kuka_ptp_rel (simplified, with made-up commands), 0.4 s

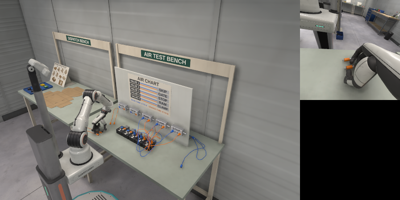R joints -33 49 84 -13 103 -158, 410 282 851, -15 -35 -93, -93 37 1, 14, tips 24 42 154, 25 91 157, 9 62 105, -14 57 93, -30 56 84. Torso joints 547. Base. Camera -438 -1215 2063, 64 61 -46, 68 -73 -2

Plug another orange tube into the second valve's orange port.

PTP_REL {A1 -0.01, A2 0.43, A3 -0.07, A4 0.24, A5 -0.47, A6 0.11}
GRIP(14.1)
